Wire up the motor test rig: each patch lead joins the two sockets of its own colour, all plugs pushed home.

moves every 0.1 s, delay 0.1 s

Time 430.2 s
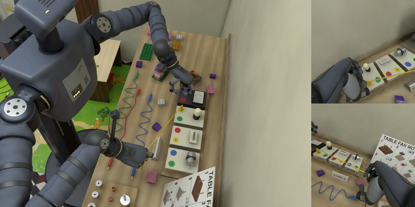C555 R491736355508594532596501474013t518527607i517566608m507544575r490540566l479539560e416691281 L534736425494597475402500521012t517472606i517434608m507457574r490459566l479461559e500704523

R517503516e521504504
R524506525503502498500e528507509
R529508533504502498500i498500499e528510509
R532510536505501498500i499503502 L504504507
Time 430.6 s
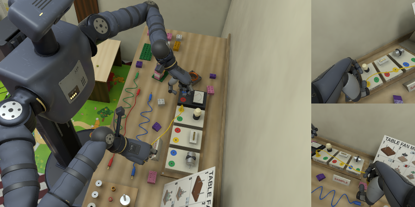C555 R498737362510593535596500471011t518527607i518562604m507544575r490540566l479539560e433694287 L532735423495597475402500521012t517472606i517434608m507457574r490459566l479461559e500703524

R533510534505501498500i499504503 L503503507
R532511528506501498500
R530511522506501497500 L499500500500499500500
R528511518506501497500
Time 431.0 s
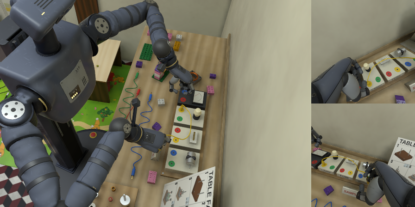C555 R512741376512590541595501470013t518527607i517566607m507544575r490540566l479539560e446701295 L534736425495597475402500521012t517472606i517434608m507457574r490459566l479461559e500703524

R526511515505501497500 L499501498500500500500
R523509514504501498500e504507505
R519507513
R513505510501501499500
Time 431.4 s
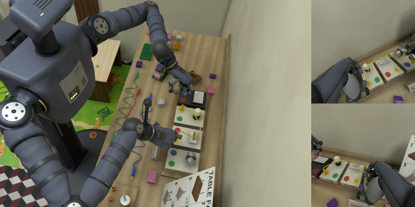C555 R521745382515587547595500469013t518527607i517566607m507544575r490540566l479539560e450705300 L533736423495597475402500520012t517472606i517434608m507457574r490459566l479461559e500703524

R508504506
hold
L499501501
hold
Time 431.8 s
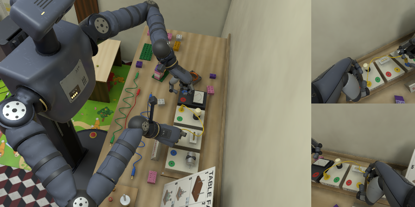C555 R525746384516586548595500468013t518527607i517566607m507544575r490540566l479539560e453706302 L533736424495597475402500520012t517472606i517434608m507457574r490459566l479461559e500703524

hold
hold
hold
hold
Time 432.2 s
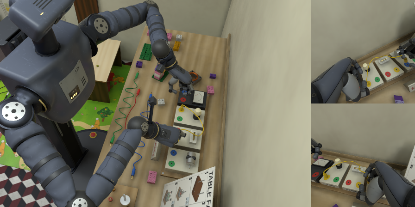C555 R524746384516586548595500468013t518527607i517566607m507544575r490540566l479539560e453706302 L533736424495597475402500520012t517472606i517434608m507457574r490459566l479461559e500703524

hold
hold
R501503504503500499500
R502505508505500498500
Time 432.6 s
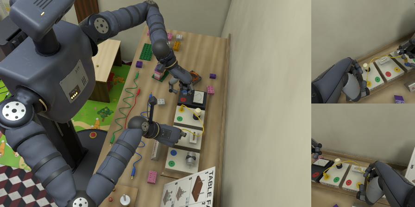C555 R525746384516586548595500468013t518527607i517566607m507544575r490540566l479539560e453707302 L533736424495597475402500520012t517472606i517434608m507457574r490459566l479461559e500703524

R504507510507501497500
R505508512508501497500
R505509513509501497500
R504508513509501497500
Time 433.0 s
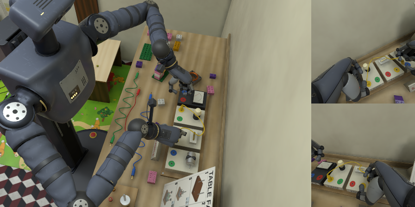C555 R526748388519581556595500468013t518527607i517566607m507544575r490540566l479539560e451712303 L533736424495597475402500520012t517472606i517434608m507457574r490459566l479461559e500703524

R503507511507501497500
R503505508505500498500
R502503505503500499500
hold
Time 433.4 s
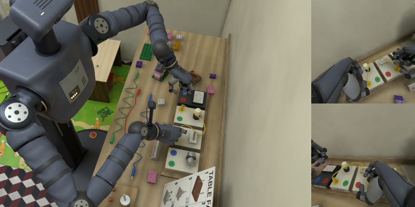C555 R527750393522573564594500467013t518527607i517566607m507544575r490540566l479539560e450718306 L533736424495597475402500520012t517472606i517434608m507457574r490459566l479461559e500703524

hold
hold
R500503501
R500506501
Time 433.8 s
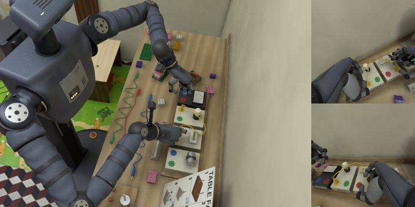C555 R527750393523573565594500467013t518527607i517566607m507544575r490540566l479539560e450719306 L533736424495597475402500520012t517472606i517434608m507457574r490459566l479461559e500703524

R500507501
R500506501
R500506501
R500505501
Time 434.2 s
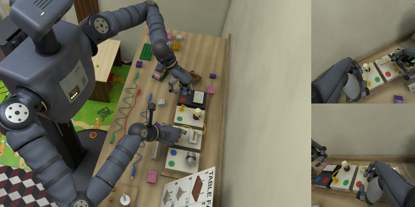C555 R527753393523573565594500467013t518527607i517566607m507544575r490540566l479539560e449720306 L533736424495597475402500520012t517472606i517434608m507457574r490459566l479461559e500703524

R500504500
R500504499e490497490
R500504498e490497490
R500504498e489499491
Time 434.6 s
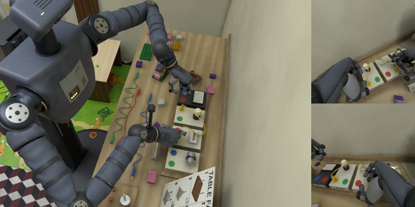C555 R527754392523573565594500467013t518527607i517566607m507544575r490540566l479539560e448720306 L533736424495597475402500520012t517472606i517434608m507457574r490459566l479461559e500703524

R500504499e489499491
R500503499
R500502500
hold
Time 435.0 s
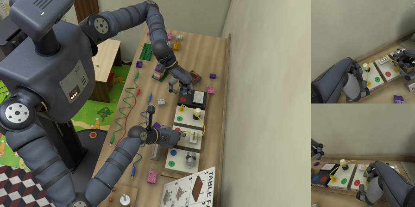C555 R527755391523573565594500467013t518527607i517566607m507544575r490540566l479539560e448720305 L533736424495597475402500520012t517472606i517434608m507457574r490459566l479461559e500703524

hold
hold
R503501500t500505499i501496500
R506501499
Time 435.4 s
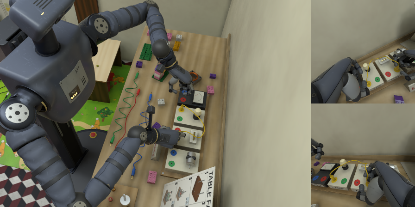C555 R527755391523573565594500467013t518527607i517566607m507544575r490540566l479539560e448720305 L533736424495597475402500520012t517472606i517434608m507457574r490459566l479461559e500703524

R508502498t500501499i500500501
R508503497t500505498i500495498m500500498r500500499l500500499
R507505495t500500501i500498500m499500500r500501500l500501500
R505505495t500504498i501494497m500500499r500500499l500500499
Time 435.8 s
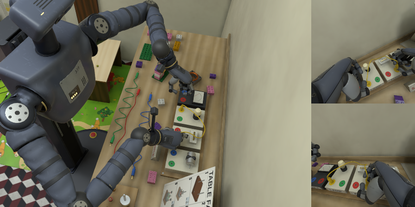C555 R530756390523573565594500467004t518533605i518561607m506544573r490540565l479539559e448720305 L533736424495597475402500520012t517472606i517434608m507457574r490459566l479461559e500703524

R503505496t501512494i502487494m500500497r500501498l500500498
R501505497t500502499i500498499m500500501r500500501l500499500
Rt500496502i499505503l500500501
Rt499492504m500500502
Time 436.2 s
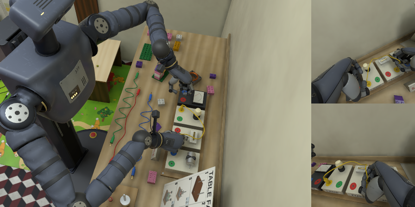C555 R531757388523573565594500467000t518539603i519555604m506543573r490540565l478539559e448720305 L533736424495597475402500520012t517472606i517434608m507457574r490459566l479461559e500703524

hold
hold
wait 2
R500501498
R499501496t500504500i500496500
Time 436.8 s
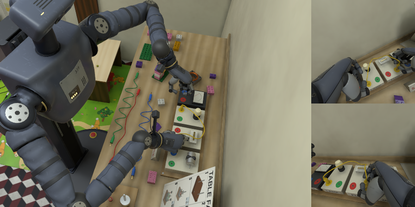C555 R531757388523573565594500467005t517532606i518561608m506543574r490540566l478539560e447720304 L533736424495597475402500520012t517472606i517434608m507457574r490459566l479461559e500703524

Rt500505500i500495500
hold
R501501501
Ri500499500
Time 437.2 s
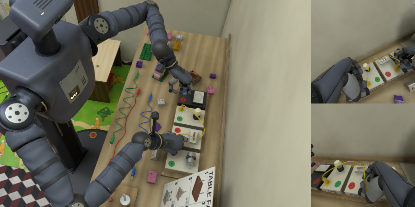C555 R530757387523573565594500467000t517536606i518557608m506543574r490540566l478539560e447719304 L533736424495597475402500520012t517472606i517434608m507457574r490459566l479461559e500703524

Rt500498499i500498499r500500499
Rt501500498i501496498m500500497r500500497l501500498
hold
Rt500502499m500500497r500500497l501500497
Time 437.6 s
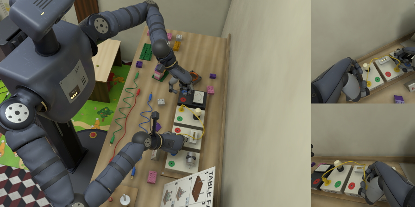C555 R530757387523573565594500467000t518536605i519556607m506543573r490541565l479539559e447719304 L533736424495597475402500520012t517472606i517434608m507457574r490459566l479461559e500703524

R500501502i500498500m500500497r500500497
R501502504m500500497l500500498
R501503505t500502500i500498500m500500497r500500497l500500498
R501504504i500497499m500500497l500501498
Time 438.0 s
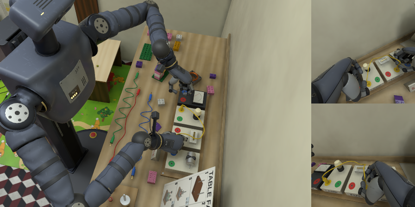C555 R530757387523573565594500467000t518536605i519554607m507543569r490540562l479539556e447720304 L533736424495597475402500520012t517472606i517434608m507457574r490459566l479461559e500703524

R501506502r500501498
R501507501t500502500m500501498l500501499
R500506501r500501499l500501499
Rt500503499r500501499
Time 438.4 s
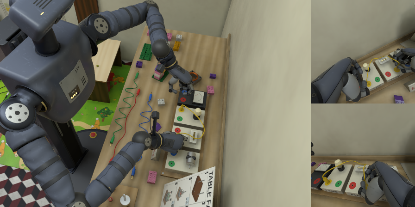C555 R531759388523573565594500467000t518537605i519553607m507544566r490541559l479540554e447721305 L533736424495597475402500520012t517472606i517434608m507457574r490459566l479461559e500703524

hold
hold
hold
R502503500t500502500
R502503499i500498500m500500501
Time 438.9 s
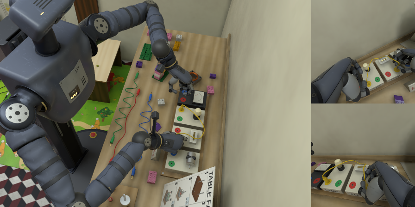C555 R530759388523573565594500467000t518537605i519553607m507544565r490542559l478541553e447721305 L533736424495597475402500520012t517472606i517434608m507457574r490459566l479461559e500703524

R502506499r500500501l501500501
R501509500m500499502e492499493
R501512500500501501500t499501500i500499499r500499502l500499501
R501513500500501502500i500499500m500500503l500499502
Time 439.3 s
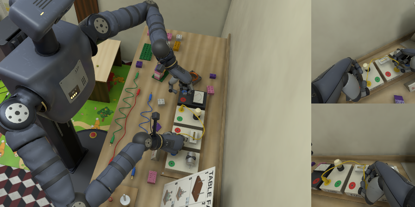C555 R531759388523572565594500467000t518537605i519553607m507544567r490542560l479541554e447721305 L533736424495597475402500520012t517472606i517434608m507457574r490459566l479461559e500703524

R500515500r500499502
R500516500t499503500i500497500
R500517499499501502500i501496499m500500498r500501499l500501499
R500520499499501503500t500505499m500500497r500500497l501501498
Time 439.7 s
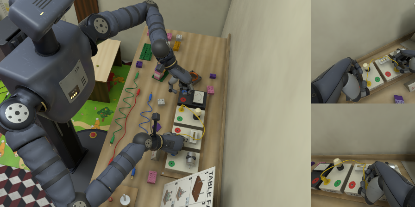C555 R531761388523572565594500466000t519537605i519553606m507544569r490541562l479540556e447722306 L533736424495597475402500520012t517472606i517434608m507457574r490459566l479461559e500703524

Rt499505499i501495499r500500497
Rt499507498i501494498m500500497r500501497l500501498
R498518498m500500497l500500498
Ri500495500r499501498l500500498
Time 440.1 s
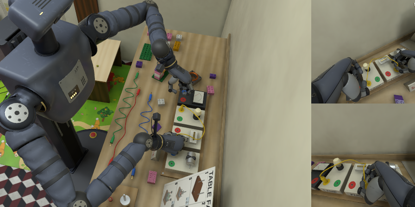C555 R532762388523573565594501466000t520536605i520552604m507544566r490541559l479541553e448722306 L533736424495597475402500520012t517472606i517434608m507457574r490459566l479461559e500703524

Rm500501498r499501498l500501498
hold
R498516498
R499510499500500501500
R500504501500500499500
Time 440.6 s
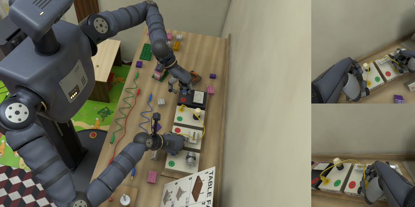C555 R532762388523573565594501466000t520537605i520552604m507545563r490543556l478542551e448722306 L533736424495597475402500520012t517472606i517434608m507457574r490459566l479461559e500703524

R501503501t499503498i500500501m500499503r500499502l500499501
R501503501500500500500t498497500i498508502m500498507r500499503l501498505
Rt498492501i498513502m500499507r500498508l501497506
Rt499491502i498513502m500500506r500499505l501498506
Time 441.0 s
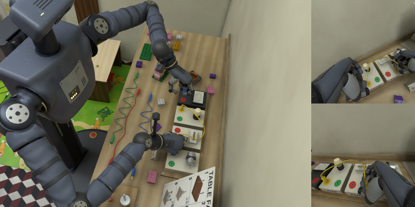C555 R531761389523573565594500467000t519537605i520553606m507544566r490542558l478541552e447722306 L533736424495597475402500520012t517472606i517434608m507457574r490459566l479461559e500703524

Rt499492502m499500506
Rt500497500r500500502
Rr500500502l500500502
R500501500t500501500i500499500r500500502
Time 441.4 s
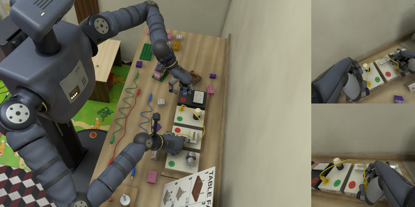C555 R532762388523573565594500466012t517527606i518566608m506543574r490541564l479539559e447722306 L533736424495597475402500520012t517472606i517434608m507457574r490459566l479461559e500703524

R498500496t500501500r500500502
R496497490
R493492484e482486479
R490486480
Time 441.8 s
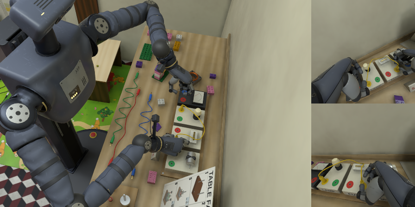C555 R530761385523573565594500466011t517528606i518566608m506543574r490541566l478539560e446722304 L533736424495597475402500520012t517472606i517434608m507457574r490459566l479461559e500703524

R488478481
R487473486
R489475491
R492482494
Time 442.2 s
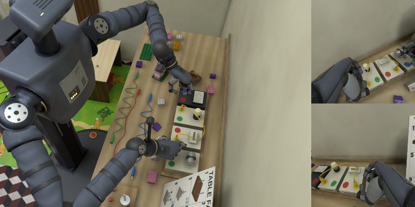C555 R525750377523573565594500466011t517528606i518565608m506543574r490541566l478539560e440713295 L533736424495597475402500520012t517472606i517434608m507457574r490459566l479461559e500703524

R496490498
hold
hold
hold
hold
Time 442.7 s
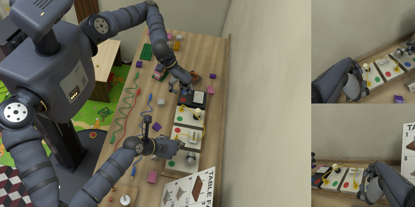C555 R524747376523573565594500467011t517528606i518565608m506543574r490541566l478539560e439711294 L533736424495597475402500520012t517472606i517434608m507457574r490459566l479461559e500703524

B499500501
B492500507
B479500518
B464499531
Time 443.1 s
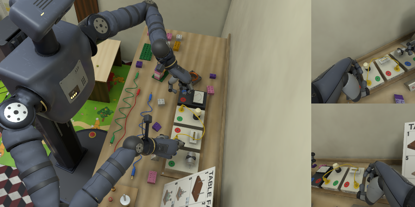C555 R523747378522573565595501468011t517528606i518565608m506543574r490541566l478539560e439711295 L532736426495597475402499519012t517472606i517434608m507457574r490459566l479461559e498703525

L494499506 B452498542
R492497505 B444497549
L492497503 B440497551
B441498548
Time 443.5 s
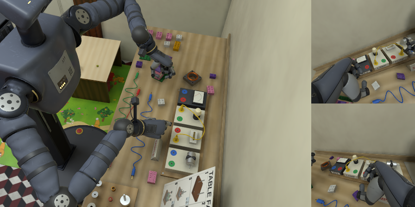C555 R505747405512573567598500482011t517528606i518565608m506543574r490541566l478539560e433711309 L506736454499597474400500504012t517472606i517434608m507457574r490459566l479461559e458703546

B448498543
B459499536
B473499525
B488500510
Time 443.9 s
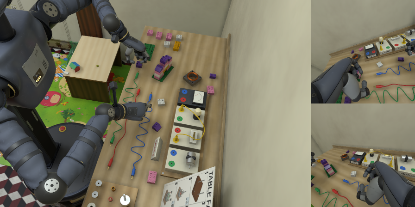C555 R489746419506572569600499492011t517528606i518565608m506543574r490541566l478539560e429711318 L485735468502597475400501494012t517472606i517434608m507457574r490459566l479461559e431703556

R503502502 L504504503
hold
hold
hold
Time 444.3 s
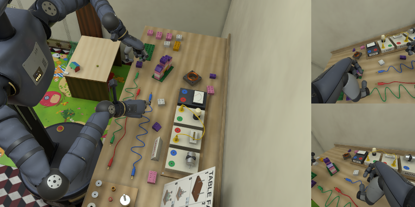C555 R489747421505573568600500493011t517528606i518565608m506543574r490541566l478539560e428711320 L485736470501597474400500493012t517472606i517434608m507457574r490459566l479461559e426704558

R498500502
hold
hold
hold
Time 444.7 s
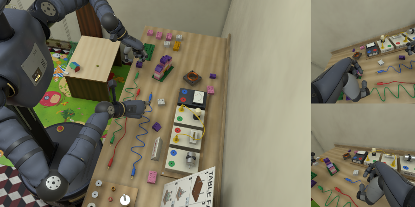C555 R488747421505573569600500493011t517528606i518565608m506543574r490541566l478539560e428711320 L484736470502597475400500493012t517472606i517434608m507457574r490459566l479461559e426703558

hold
L500502502
R497501497498500500500t500499500i500502500 L499502501502501500500t500501500i500499500
R494504491493500501500 L500507499505502500500
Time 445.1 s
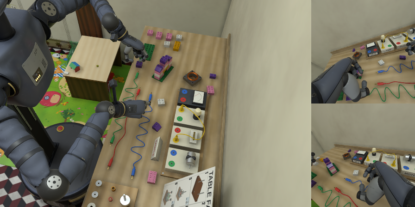C555 R488747421505573568600500493011t517528606i518566608m506543574r490541566l478539560e428711319 L484736470502597475400500494012t517472606i517434608m507457574r490459566l479461559e426704558

R491507484487500501500 L501512497508504500500
R489509479483500502500t500499500 L501515496511506500500
R487510478481500502500 L501516496513507499500
R487509478481499502500 L501516496514507499500
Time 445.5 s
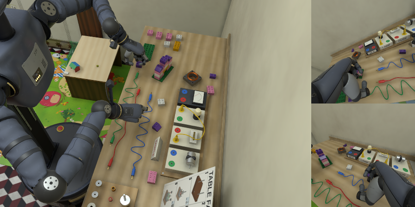C555 R484750411504587550600500493013t517527606i518567608m506543574r490541566l478539560e428706317 L485741469500600490400500502013t517473606i517433608m507457574r490459566l479461559e432709553

R487509479481499502500e494483490 L501515496513506499500
R488508481480500502500 L501515496513506499500
R489508482480500503500 L501515497513507498500
R489508482480499503500 L500514497513507498500
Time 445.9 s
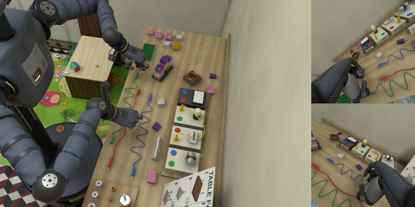C555 R479754401502597524600500493013t517527606i518567608m506543574r490541566l478539560e430700317 L485747467502599510401501511013t517473606i517433608m507457574r490459566l479461559e439713546

R489508482480499502500 L500514497513506498500
R489508482480500502500 L500514496514506497500
R489508482481500502500e500491499 L501514496514507497500
R490508482481500502500 L501514496513507497500
